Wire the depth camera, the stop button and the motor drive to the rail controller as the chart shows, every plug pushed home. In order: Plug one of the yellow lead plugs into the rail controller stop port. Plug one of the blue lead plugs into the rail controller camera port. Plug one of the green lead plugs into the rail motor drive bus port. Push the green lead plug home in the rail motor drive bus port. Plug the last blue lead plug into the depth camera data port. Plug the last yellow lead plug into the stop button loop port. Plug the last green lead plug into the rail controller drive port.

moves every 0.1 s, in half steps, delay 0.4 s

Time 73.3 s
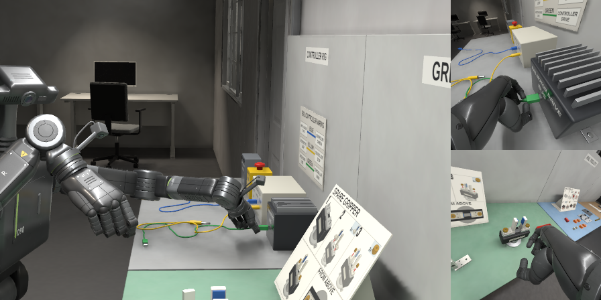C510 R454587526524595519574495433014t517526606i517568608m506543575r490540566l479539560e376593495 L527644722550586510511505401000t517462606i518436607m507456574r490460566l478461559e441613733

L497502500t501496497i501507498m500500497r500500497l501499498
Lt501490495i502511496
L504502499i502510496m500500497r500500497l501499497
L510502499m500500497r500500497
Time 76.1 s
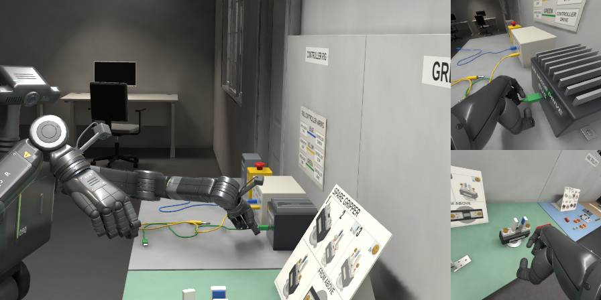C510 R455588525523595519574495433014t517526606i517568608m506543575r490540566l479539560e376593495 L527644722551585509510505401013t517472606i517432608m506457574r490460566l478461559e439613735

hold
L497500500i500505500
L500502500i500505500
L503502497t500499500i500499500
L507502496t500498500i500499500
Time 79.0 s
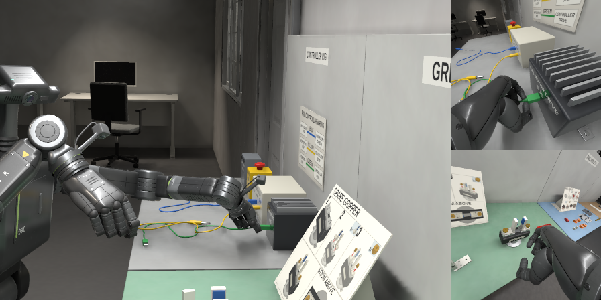C510 R455588525523595519574495433014t517526606i517568608m506543575r490540566l479539560e376593495 L528644721551585509510505401000t518461605i518439606m506457569r490460561l479460555e440613734

Lm500499498r500499498l500499498
hold
Lt500498499i500503499m500499500r500499500
Lt500504501i500499499m500500504r500501504l501501503
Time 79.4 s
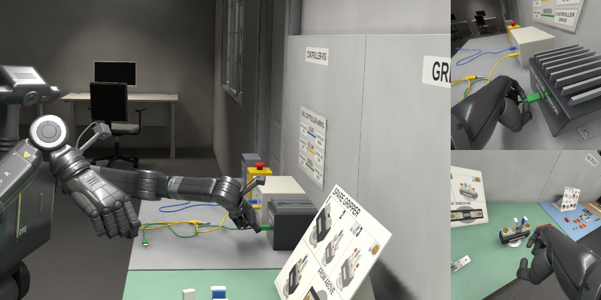C510 R455588525523595519574495433014t517526606i517568608m506543575r490540566l479539560e376593495 L528644721551585509510505401000t518461606i518440607m507457564r490459558l478459552e440613734

Lt499510501i499494500m500501509r500502508l501503505
Lt499511500i499493501m500500509l500502504
Lt499509500i499494501l500501502
Lt500504500m500500503r500500502l500500502
Lr500500502
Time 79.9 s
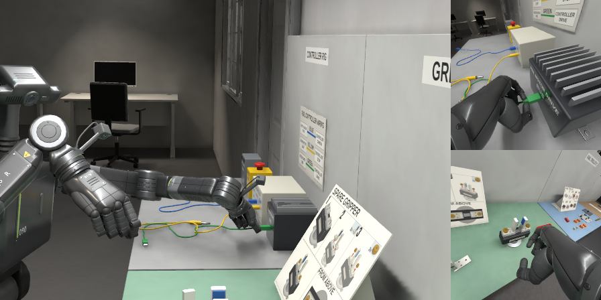C510 R455588525523595519574495433014t517526606i517568608m506543575r490540566l479539560e376593495 L528644722551585509510505401003t518465606i518438607m506457568r490459561l479460554e440613734

Ll500500502
R496506498500498500500 L497498500l500500502
R493516498500494500500 L494492500
R485530495500486500500 L484478501
R478546491501478499500 L472466499
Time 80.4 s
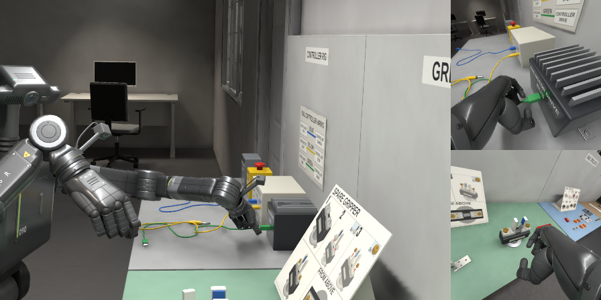C510 R455588525523595519574495433014t517526606i517568608m506543575r490540566l479539560e376593495 L528644722551585509510505401014t517473606i517432608m507457574r490460566l478461557e440613734

R469564487501472499500 L455452495500502500500
R465578486501464499500 L444442492501506501500
R462586486501460499500 L440438490500514503500e473470538
R462590486501458499500 L442438488501522504500e470466541
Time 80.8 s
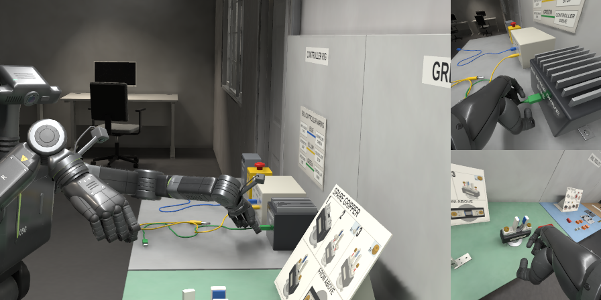C510 R453592525522595521578495438014t517526606i517568608m506543575r490540566l479539560e368594493 L526642721551585509510505401014t517474606i517432608m506457574r490460566l478461559e439612736

R462590486503460497500 L448438488501530507500
R462590486503460497500 L457442485500536508500
R465584483501462499500 L464446484500540508500
R470578485501466499500 L467450482501542507500
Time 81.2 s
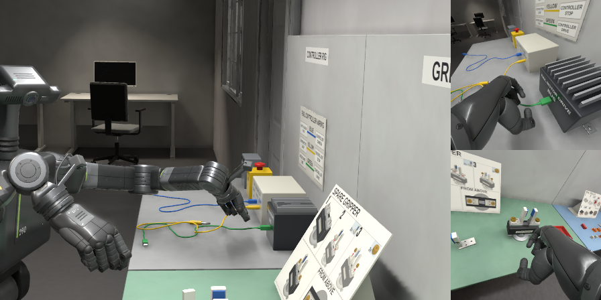C510 R447606522517595526591496458014t517526606i517568608m506543575r490540566l479539560e344589494 L516630719551586506504505400014t517474606i517432608m506457574r490460566l478461559e434607743

R476560489501474499500 L467456482502542509500
R483544494501480499500 L467458482502542509500
R490526495500488500500 L467460484502542509500
L467460484504542507500
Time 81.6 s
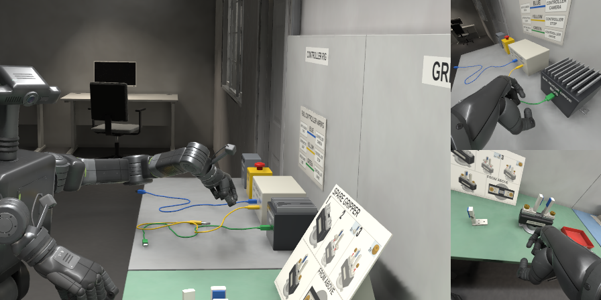C510 R440623519510595531598495483014t517526606i517568608m506543575r490540566l479539560e333584498 L507619716547588495479505402014t517474606i517432608m506457574r490460566l478461559e428602749

L467458482504542507500
L467456482504540507500
L467452482504540507500
L467452482505542506500
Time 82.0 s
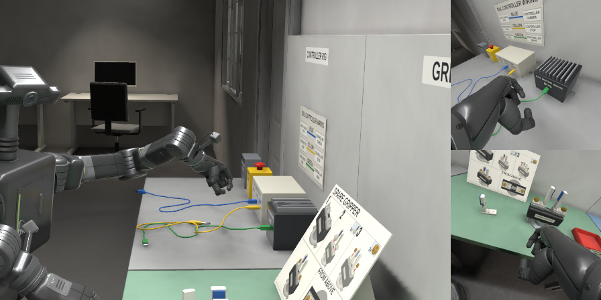C510 R437630518507594533600494494014t517526606i517568608m506543575r490540566l479539560e331583499 L501610712539591485453506412014t517474606i517432608m506457574r490460566l478461559e422599753

L468452480505542506500e484476509
Re500506500 L467454482505542506500e486476505
L470454482504538504500e494480503
L471462483506534503500e500490500
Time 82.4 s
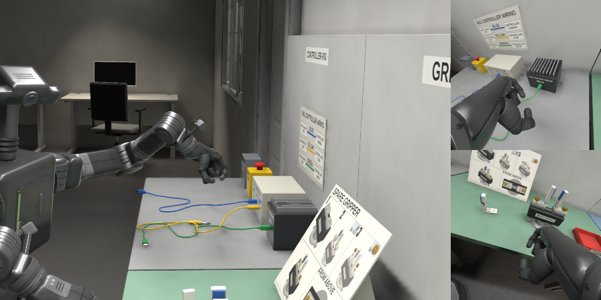C510 R437630518507594533600495494014t517526606i517568608m506543575r490540566l479539560e332583499 L494601708530593478431505428014t517474606i517432608m506457574r490460566l478461559e419596756

L479468486504528502500
L485480489503520503500
L492488494501512501500
L496496498
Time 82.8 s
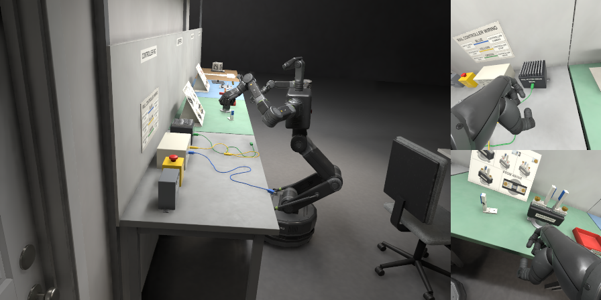C522 R575665943490594468401495514014t517526606i517568608m506543575r490540566l479539560e682619954 L509627762482595527590505543014t517474606i517432608m506457574r490460566l478461559e574627704

hold
hold
hold
hold
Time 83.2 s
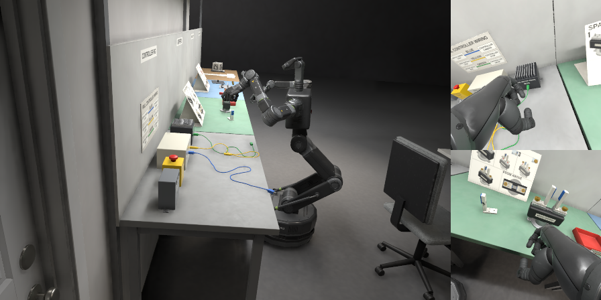C522 R575665943490594468401495514014t517526606i517568608m506543575r490540566l479539560e682619954 L512623764486595526595505531014t517474606i517432608m506457574r490460566l478461559e574626704

L499504499
R497504500 L496506499
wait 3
L500502500
hold
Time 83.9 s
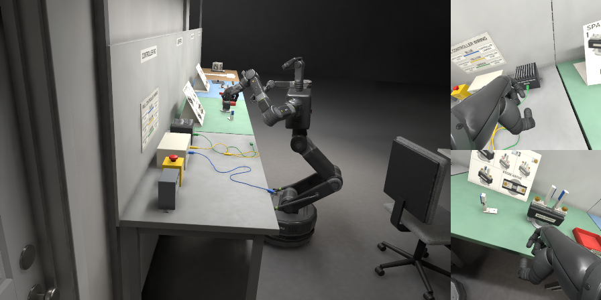C522 R575665943490594468401495514014t517526606i517568608m506543575r490540566l479539560e681619954 L512623764486595526595505531014t517474606i517432608m506457574r490460566l478461559e574626704

B500502500
B500505501
B499509502
B499513503
B499517503
B499521504
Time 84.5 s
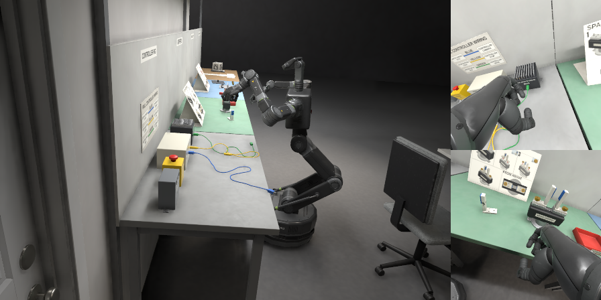C522 R575666943490594468401495514014t517526606i517568608m506543575r490540566l479539560e681619953 L511623764486595526595506531014t517474606i517432608m506457574r490460566l478461559e573626703

B498524505
B498528506
B498532506
B498536506
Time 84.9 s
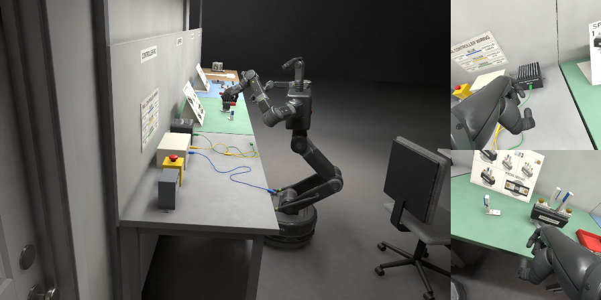C522 R573666937491594468401495513014t517526606i517568608m506543575r490540566l479539560e679619947 L511623757486595526595506532014t517474606i517432608m506457574r490460566l478461559e573626696

B498539507
B497542508
B497545509
B497548510
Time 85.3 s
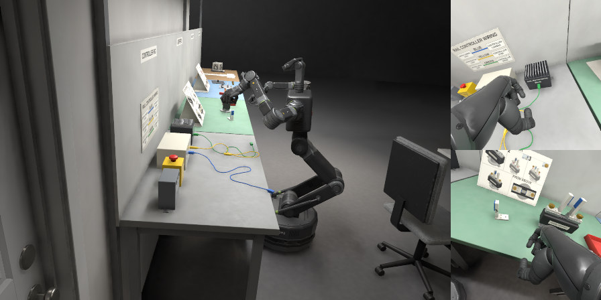C522 R569666924491594468401495512014t517526606i517568608m506543575r490540566l479539560e674619935 L510623743485595526594506534014t517474606i517432608m506457574r490460566l478461559e573626682

B497551510
B496554510
B496557511
B496559512
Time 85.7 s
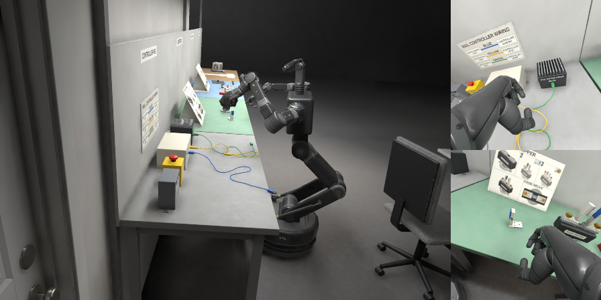C522 R563666904492594468401495509014t517526606i517568608m506543575r490540566l479539560e668619917 L509623722485595525593506536014t517474606i517432608m506457574r490460566l478461559e574626662

B496562512
B495565512
B495567513
B495568514
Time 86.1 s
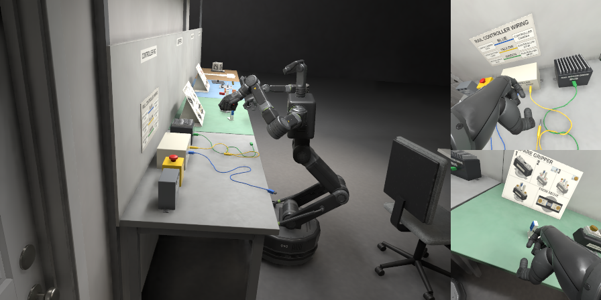C522 R557666879493594468400495506014t517526606i517568608m506543575r490540566l479539560e661619895 L508623696484595525592505539014t517474606i517432608m506457574r490460566l478461559e575626637

B495570514
B495571514
B495573514
B495575515
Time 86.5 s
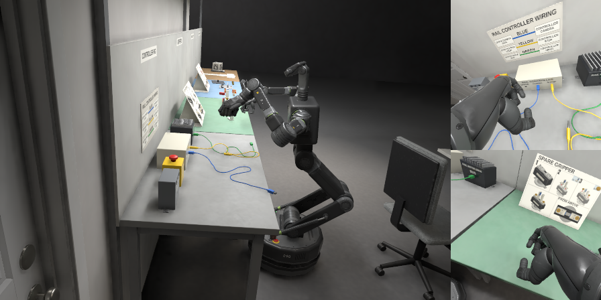C522 R550666850494594467400495503014t517526606i517568608m506543575r490540566l479539560e654619869 L508623664483595524591505542014t517474606i517432608m506457574r490460566l478461559e577626607

B495575515
B495576515
B494578515
B494578515
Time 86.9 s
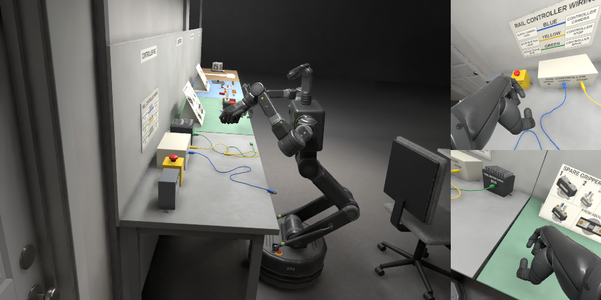C522 R544666816496594467400495499014t517526606i517568608m506543575r490540566l479539560e647619839 L509623629482595524589505546014t517474606i517432608m506457574r490460566l478461559e581626575

B494576515
B495578515
B495577515
B495578515
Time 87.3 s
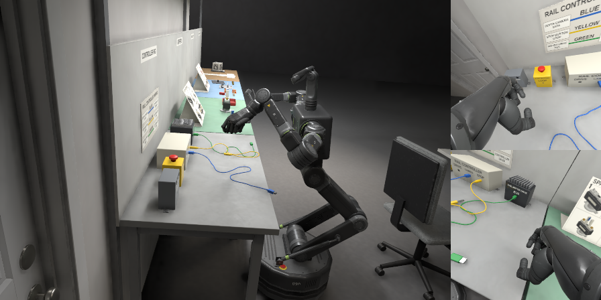C522 R539666781497594467400495494014t517526606i517568608m506543575r490540566l479539560e641619808 L512623592481595523587505550014t517474606i517432608m506457574r490460566l478461559e586626542

B494576515
B494577515
B494576515
B495575514
